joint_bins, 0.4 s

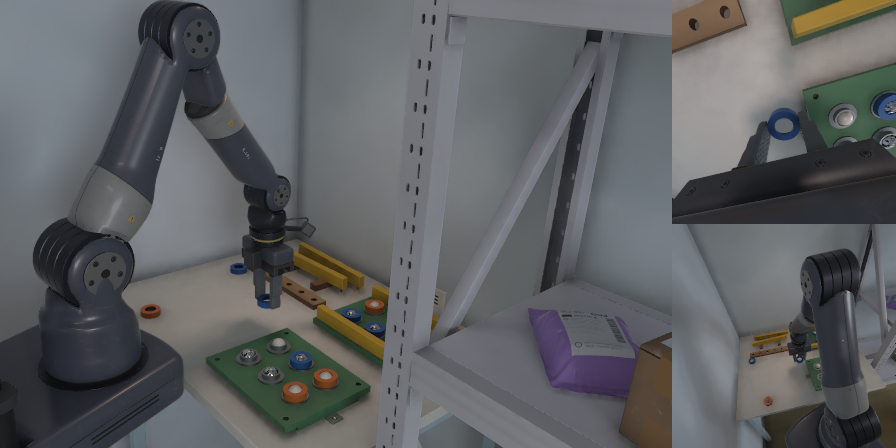R joints 10 35 108 0 37 8, 422 -67 878, 1 0 -100, -31 -95 0, 40. Torso joints 515. Base. Camera -501 -753 1481, 81 47 -36, 52 -85 5

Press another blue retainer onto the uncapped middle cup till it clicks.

173 112 161 129 111 83 2 128 128 128 128
